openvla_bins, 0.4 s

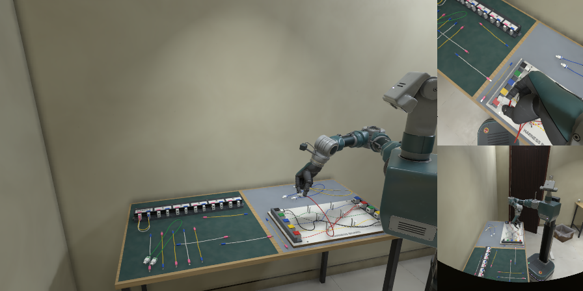R 354 202 1142, -15 95 -27, -41 19 89, 2, tips 16 35 124, 16 59 125, 7 45 63, -11 43 56, -22 41 51. Base. Camera 745, -2 -96 -29

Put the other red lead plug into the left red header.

126 181 160 162 164 90 0 128 128 128 128 128 128 128 128 128 128 128 128 128 128 128 128 128 128
